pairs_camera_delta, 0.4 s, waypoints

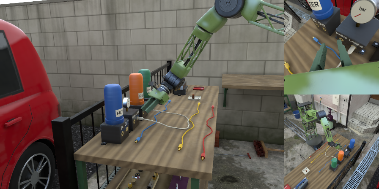R 10 87 1238, -68 69 -25, -51 -20 84, 32. Base. Camera 492, -3 -97 -24

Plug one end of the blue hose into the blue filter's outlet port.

position x=-29 y=+59 z=-104 rotation rx=+0.9 ry=-26.5 rz=-8.8 | base forward=+0 left=+0 turn_left=+0.0
